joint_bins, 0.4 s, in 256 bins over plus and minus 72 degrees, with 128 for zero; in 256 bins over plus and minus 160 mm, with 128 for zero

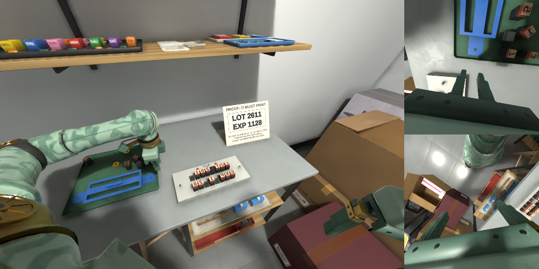R joints 109 55 -80 138 -114 121 -137, 329 -199 1057, -1 0 -100, 0 100 0, 110. L joints 42 70 -39 122 112 -117 30, 389 351 893, 0 0 -100, 80 61 0, 26. Torso joints 298. Base. Head 26 40. Camera 159 37 1343, 69 33 -64, 43 -90 0

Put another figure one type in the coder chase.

128 128 128 128 128 128 128 255 101 172 133 124 124 185 68 60 128 128 128 128 128 128
